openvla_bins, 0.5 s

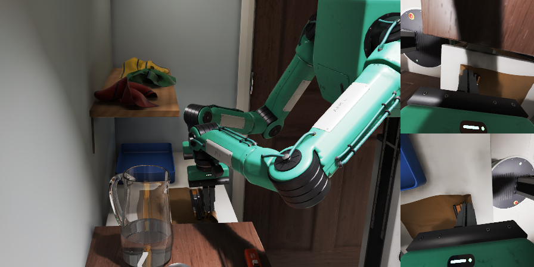R 6 142 1448, 6 95 30, 99 -9 8, 2. L 27 206 1244, 5 95 31, -99 8 -9, 2. Base. Camera 618, 2 -96 -30

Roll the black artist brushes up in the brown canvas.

122 130 128 129 130 121 8 121 131 128 129 130 121 8 128 128 128
